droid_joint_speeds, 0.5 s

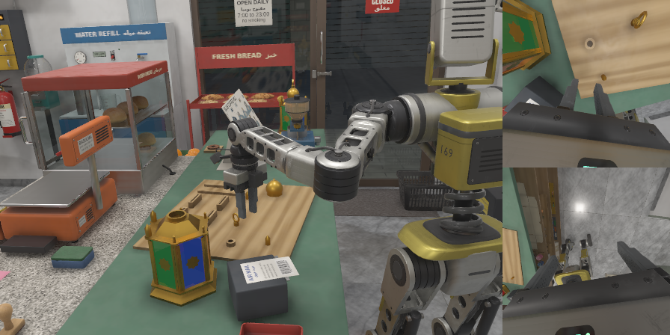R joints 154 37 -126 89 -43 101 -139, 388 -216 416, 0 0 -100, 0 -100 0, 110. L joints 97 147 -89 123 -93 97 13, 67 540 131, 0 0 -100, 60 -80 0, 30. Torso joints 461. Base. Camera -899 686 603, 93 -16 -34, -18 -98 -5

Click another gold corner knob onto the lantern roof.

[0.00, 0.00, 0.00, 0.01, 0.00, -0.01, 0.00, 0.00, -0.66, -0.02, -0.13, 0.21, 0.14, -0.71, 0.04, 0.73, 0.004, 0.000, 0.000, 0.000]
